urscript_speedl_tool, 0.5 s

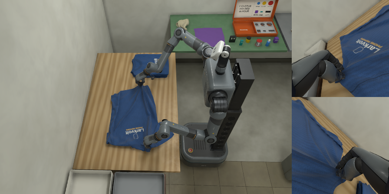R -128 1682 1334, -3 100 -1, -99 -3 -12, 0, tips 15 37 124, 24 51 125, 6 50 126, -13 47 121. L -56 1678 767, -4 100 -1, 99 4 11, 0, tips 16 -37 125, 24 -54 125, 6 -52 127, -13 -48 121. Base. Camera 1758, -4 81 58, 100 5 0

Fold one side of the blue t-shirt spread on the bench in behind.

speedl(in_tool([-0.013, 0.037, -0.075, -0.13, -0.01, 0.07]), a=5) # right
rq_move(255) # right
set_thumb([0.000, 0.000, 0.000]) # right
set_index([0.000, 0.000, 0.000]) # right
set_middle([0.000, 0.000, 0.000]) # right
set_ring([0.000, 0.000, 0.000]) # right
speedl(in_tool([0.008, -0.061, -0.073, 0.12, 0.01, 0.06]), a=5) # left
rq_move(255) # left
set_thumb([0.000, 0.000, 0.000]) # left
set_index([0.000, 0.000, 0.000]) # left
set_middle([0.000, 0.000, 0.000]) # left
set_ring([0.000, 0.000, 0.000]) # left
set_base([0.000, 0.000, 0.000])
